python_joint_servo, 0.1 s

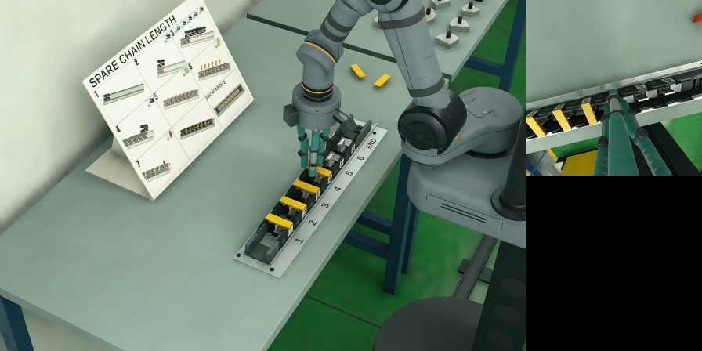R joints -63 65 17 138 -7 28 -38, 382 132 46, 2 0 -100, 49 -87 1, 21. Torso joints 715. Base. Camera -219 1397 1272, 37 -65 -67, -87 -49 0
arm.servo_j([-1.105, 1.136, 0.292, 2.414, -0.129, 0.482, -0.659])
arm.gripper.move(0.021)
torso.move(0.715)
base.move(0.000, 0.000, 0.000)

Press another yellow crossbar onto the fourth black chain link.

arm.servo_j([-1.108, 1.138, 0.332, 2.416, -0.117, 0.435, -0.646])
arm.gripper.move(0.012)
